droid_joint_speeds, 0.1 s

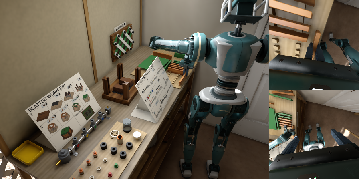R joints 143 25 -112 88 -43 97 -123, 404 -103 1332, 0 0 -100, 0 -100 0, 110. L joints 75 54 -108 125 -116 71 52, 323 202 892, 0 0 -100, -41 -91 0, 11. Torso joints 488. Base. Camera -1196 510 1835, 80 7 -59, 7 -100 -1

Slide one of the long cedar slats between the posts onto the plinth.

[0.01, 0.01, 0.00, 0.02, 0.00, 0.00, 0.01, 0.00, 0.19, 0.10, 0.12, 0.21, 0.21, 0.20, 0.00, 1.00, 0.001, 0.000, 0.000, 0.00]
